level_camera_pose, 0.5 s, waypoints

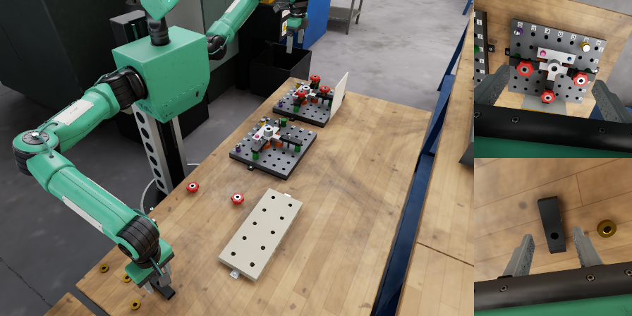R -242 785 381, 0 100 0, -65 0 -76, 52. L 231 538 1305, 0 100 0, 51 0 86, 110. Base. Camera 824, -3 67 74, 100 4 0
R440696345500600500435500424052 L558634576500600500551500586110 B500500500

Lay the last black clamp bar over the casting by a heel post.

R439702345500600500436500423039 L558634576499600500551500586110
